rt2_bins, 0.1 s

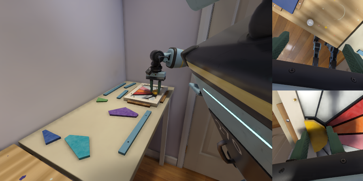R 254 -530 49, 0 1 -100, 94 -34 0, 36. L 523 207 272, 0 0 -100, 0 -100 0, 110. Base. Camera 306 192 336, 9 -92 -37, -100 -9 -1

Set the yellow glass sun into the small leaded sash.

0 128 127 127 128 128 128 185 128 128 128 128 128 128 0 128 128 128
